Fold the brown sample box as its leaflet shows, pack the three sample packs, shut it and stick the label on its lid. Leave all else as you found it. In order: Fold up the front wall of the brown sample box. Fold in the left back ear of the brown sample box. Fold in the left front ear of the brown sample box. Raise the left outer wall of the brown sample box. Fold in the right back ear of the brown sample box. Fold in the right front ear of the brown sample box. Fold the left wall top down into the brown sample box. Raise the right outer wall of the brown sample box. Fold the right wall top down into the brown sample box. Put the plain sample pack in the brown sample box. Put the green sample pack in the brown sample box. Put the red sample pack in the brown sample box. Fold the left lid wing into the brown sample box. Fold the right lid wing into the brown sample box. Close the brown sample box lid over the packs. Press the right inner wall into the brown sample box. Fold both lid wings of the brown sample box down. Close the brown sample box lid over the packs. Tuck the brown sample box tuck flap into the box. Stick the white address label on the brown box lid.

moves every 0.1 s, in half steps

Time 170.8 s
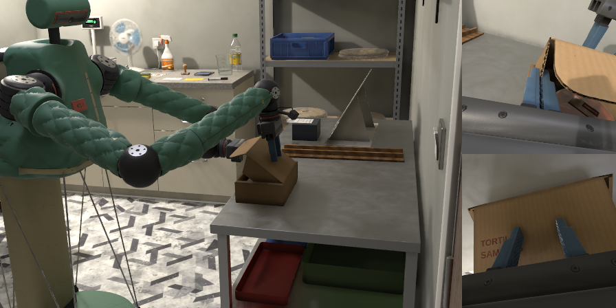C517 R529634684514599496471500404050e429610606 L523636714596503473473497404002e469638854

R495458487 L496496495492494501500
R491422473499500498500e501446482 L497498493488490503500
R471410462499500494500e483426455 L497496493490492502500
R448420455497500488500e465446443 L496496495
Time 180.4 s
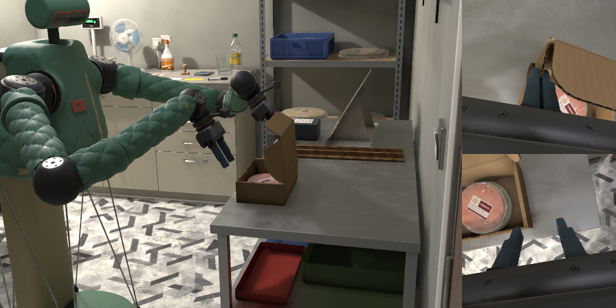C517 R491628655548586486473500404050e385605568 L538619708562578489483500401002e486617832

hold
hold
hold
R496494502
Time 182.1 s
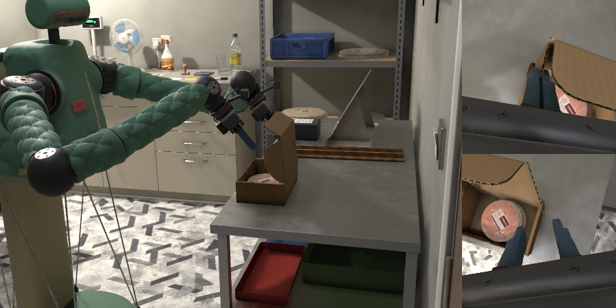C517 R510612650560579510521496402040e384599566 L538619708562578489483500401002e486617832

R540462492499470492500
R524474496498480494500
R509488501
hold
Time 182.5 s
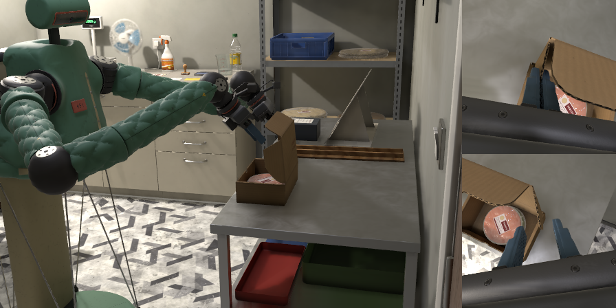C517 R515608649561578517533495406040e384597566 L538619708562578489483500401002e486617832

hold
hold
hold
R497500503
hold
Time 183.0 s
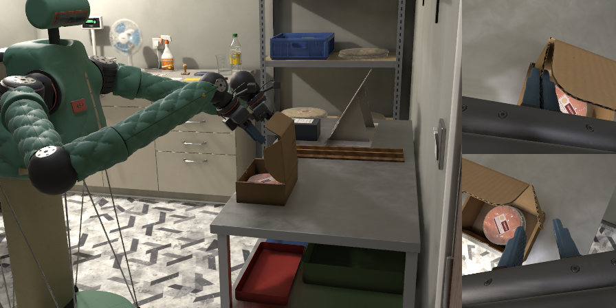C517 R515609649561578517533495406040e384598566 L538619708562578489483500401002e486617832

R499498503
hold
hold
hold
R517522510
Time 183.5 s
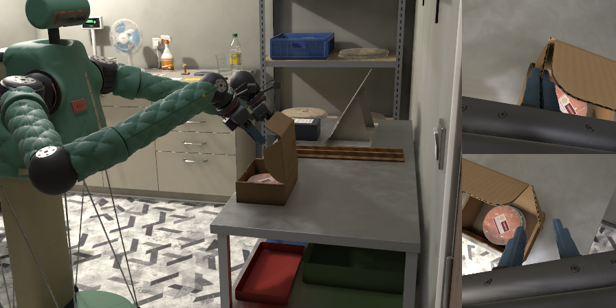C517 R515609649561577516532494406040e384598566 L538619708562578489483500401002e486617832

R538548517
R540552518
R531536511
R514516507
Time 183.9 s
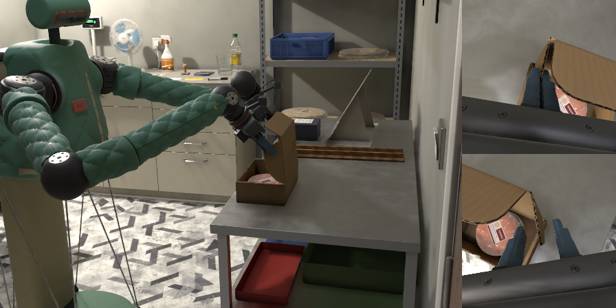C517 R523619652561578517533495406040e389603570 L538619708562578489483499401002e486618832

hold
R496496502
R498496501500502500460
R499498503
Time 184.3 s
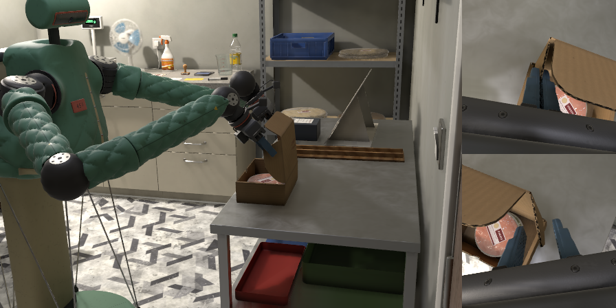C517 R523619652561578516532495405040e390603570 L538619708562578489483500401002e486617832

hold
hold
hold
hold
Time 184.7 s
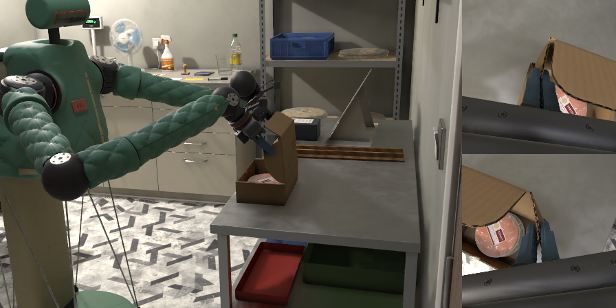C517 R523619652561578516532495405003e390603570 L538619708562578489483500401002e486617832

hold
hold
R498496505499502498500
R498498510501514497500 L497496503498502496500
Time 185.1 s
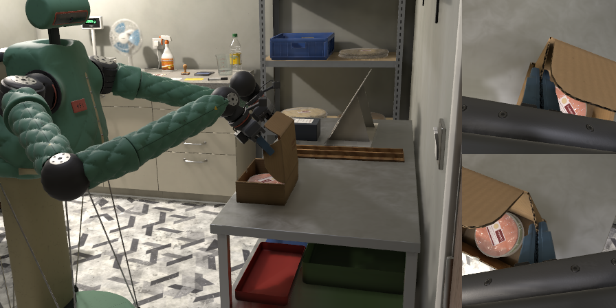C517 R523619652561577516531495405002e390603570 L538619708563577489483499401002e486618832

R495498513502528495500 L496498506498504494500
R493498518502538495500e524508516 L497498508497502493500
R493498518502538495500e528510519 L496498506
R494500518503538497500 L495498504498500494500
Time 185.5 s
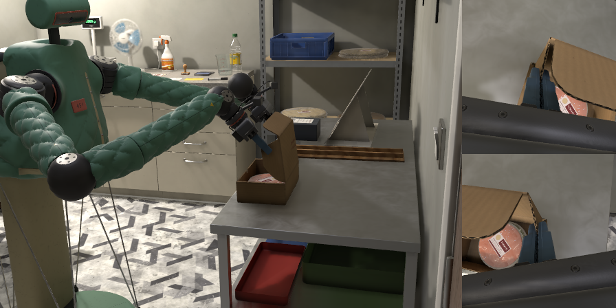C517 R522619654566575501507496400002e393604572 L538620709565575487482499402002e485618834

R496502517505538496500
R496500517505538496500 L496496502498500496500
R496500517505540496500 L494496502498500496500
R498498516505540496500 L493496503498502494500
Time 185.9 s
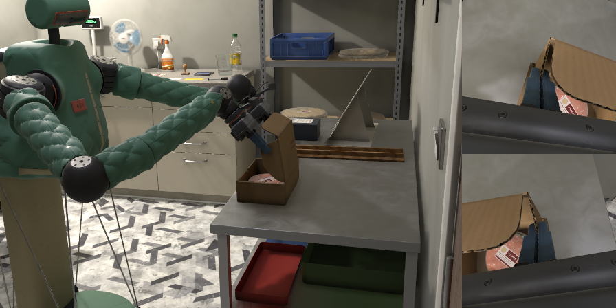C517 R522620657566573482474500403002e400608577 L537620709567573487482499402002e485619835

R498500516503536492500 L493498503497502493500
R488506514497522484500e513518516 L484502504495500483500
R477512512493508475500e486524497 L475510507491500473500
R469516509491500469500e472532490 L468512507490500467500
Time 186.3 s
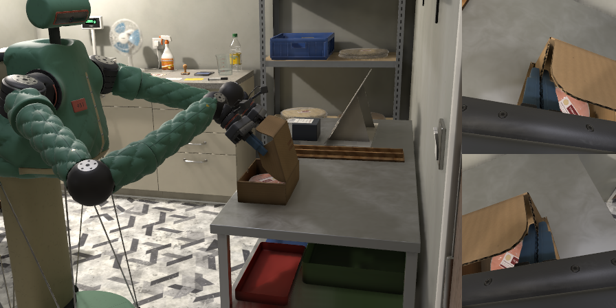C517 R519622660573562472462503408002e401611580 L534622711576563484482497402002e482622839

R469520509490500467500e470538491 L470516506490500465500
R473522509490500465500e472538495 L475518507490500465500
R475524508489500468500 L475522508490500465500
R477526508489500468500 L477524508490500465500
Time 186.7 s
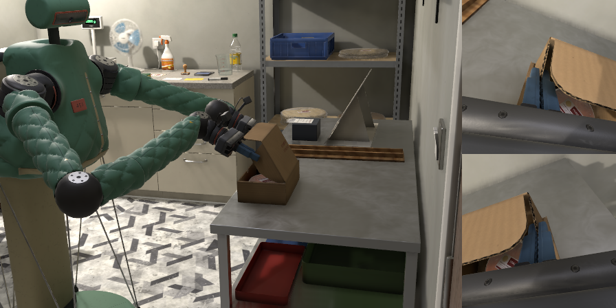C517 R514627661586540468463505407002e395618578 L529627712589540480481494402002e478629845

R477528508490500467500 L477526508490500465500e476534521
R479528507490500467500 L479524507490500467500
R481528506490500467500 L481524506490500465500
R483530505490502467500e482542508 L483528505490500465500
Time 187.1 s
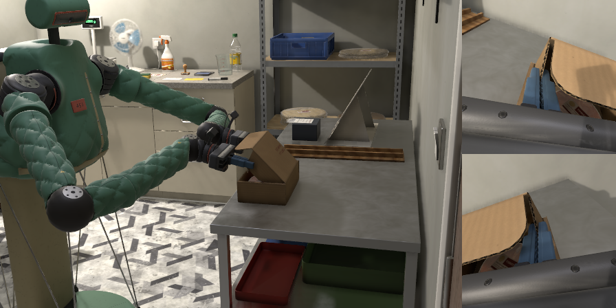C517 R510633663593516466465508407002e388628578 L525633713596516478479492403002e472636850

R486528504489502470524e484536509 L486526504491500469500
R491520504494500481500e491526508 L490516502493500479500
R494508502497500493500
hold
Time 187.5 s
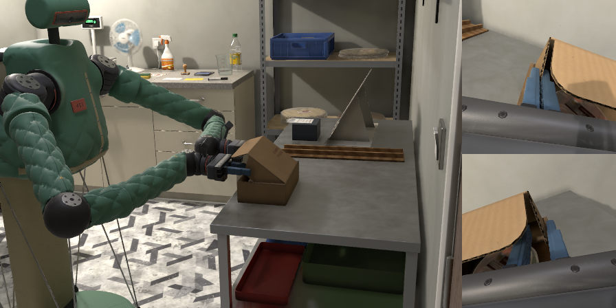C517 R509636663594504466466508406026e385632578 L524636714597504478478491403002e469641851

hold
hold
R491496504
R455496517
R418492522e476508490
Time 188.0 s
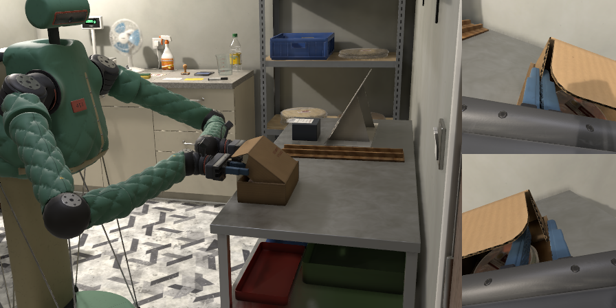C517 R505636664594504466465508407026e384633578 L524636714597504478478491403002e469641851

R416482486e452488468
R443470442502500504500e436462451
R474456444504500516500e460448458
R501442476508498529500e506444478
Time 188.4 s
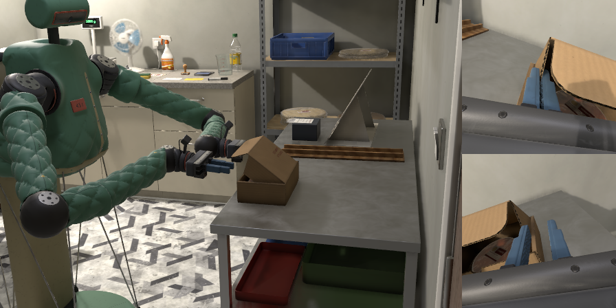C517 R493631657594509466465508406026e374627570 L524636713597504478478491403002e469641851

R519436505510498535500e539448494
R524438516511496537500e553448506
R526440521509496537500e562446513
R527446523509498537500
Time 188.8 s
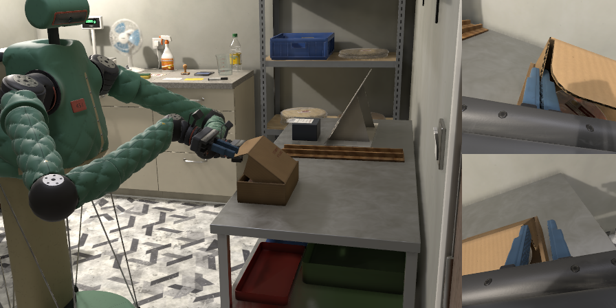C517 R497619659589535470466506406026e383615570 L524636713597504478478491403002e469641851

R535458526511498537500
R544470531511496537500
R550476535511496537500
R553482538509498537500e581474546
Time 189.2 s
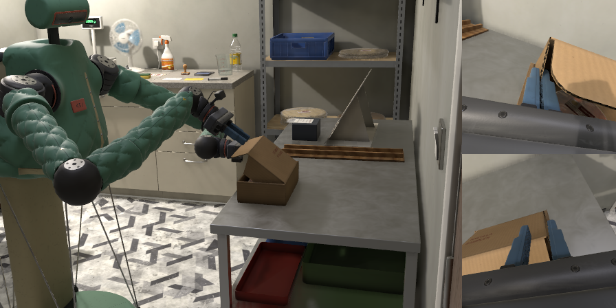C517 R505613664578557474467504406026e398608576 L524636713597504478478491403002e469641851

R554486540509498537500e581474552
R554486540511496537500e578476556
R551488537510496535500
R548490536510498535500
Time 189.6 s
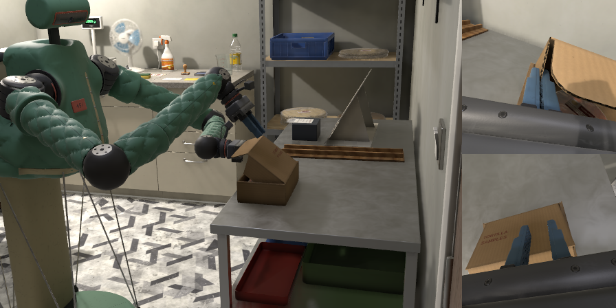C517 R518610673558579482468502405026e414603587 L524636713597504478478491403002e469641851

R544504536511498537500
R537524532509496537500
R531540526509496535500
R527554523510498535500
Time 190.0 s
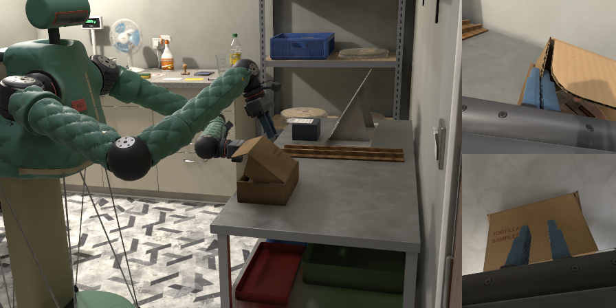C517 R527615680535593489470500405026e425602599 L524636714597504478478491403002e469641851

R522560521510498535500
R519560520510496533524
R508552514507498521500e521518534
R496540506
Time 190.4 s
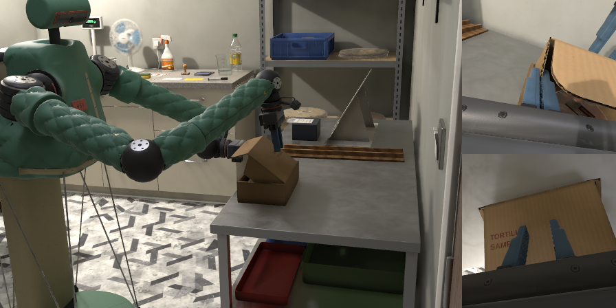C517 R532628684514599496472500404043e431606607 L524636714597504478478491403002e469641851

R489530500
R487528501
R491518499500500500500
hold
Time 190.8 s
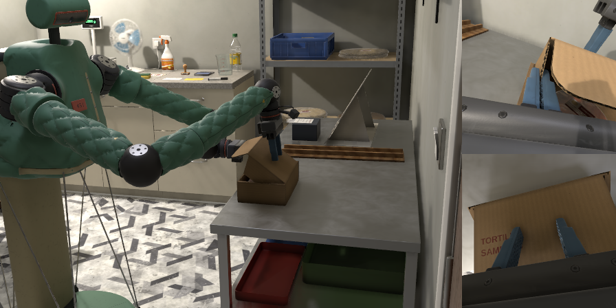C517 R530634684514599496471500404050e430609607 L524636714597504478478491403002e469641851

hold
L497496499500500500524
hold
L497498499
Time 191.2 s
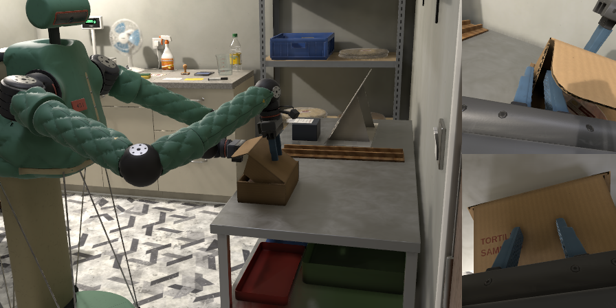C517 R530634684513599496471500404050e430609607 L524636714597504478478491403026e469641851

L497498499
L489496500
L452494510e494506507
L412494518e488512512
